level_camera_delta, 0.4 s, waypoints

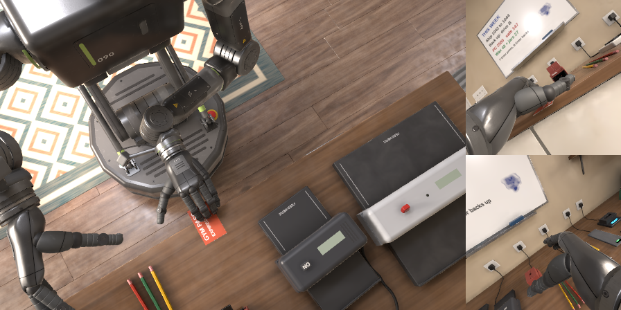R -178 596 -17, 86 43 -27, -27 -6 -96, 96, tips 15 -12 123, 21 106 124, 4 106 125, -13 107 122, -28 104 102. L -63 932 120, 41 63 -66, -32 77 55, 0, tips 98 -49 84, 21 -62 125, 5 -61 126, -13 -67 122, -27 -71 109. Camera 933, 1 96 26, 100 -1 0

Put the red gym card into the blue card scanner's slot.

R500500500500500500500 L499489503481500489500t500501500i500499501m498500499r500500500l501500500
